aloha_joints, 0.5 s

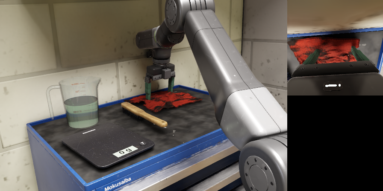R joints 9 60 38 2 75 -19, 773 -165 15, 14 2 -99, 17 -99 1, 107. Torso joints 458. Camera -206 386 343, 86 -42 -28, -45 -89 -6
[0.149, 1.047, 0.655, 0.039, 1.301, -0.327, 0.97, 0.458]

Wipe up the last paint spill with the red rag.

[0.118, 0.948, 0.762, 0.040, 1.314, -0.286, 0.97, 0.458]
